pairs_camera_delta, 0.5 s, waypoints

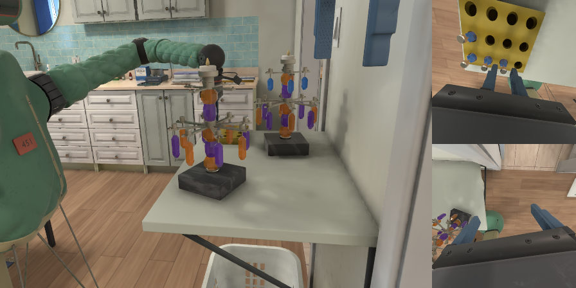R 145 -104 353, 3 95 32, 9 32 -94, 110. L -6 -89 1108, 4 95 32, -21 32 -92, 28. Base. Camera 345, -4 -95 -32

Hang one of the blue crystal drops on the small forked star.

R: position x=+0 y=+0 z=+0 | L: position x=+1 y=+0 z=+0 grip=-19 | base forward=+0 left=+0 turn_left=+0.0
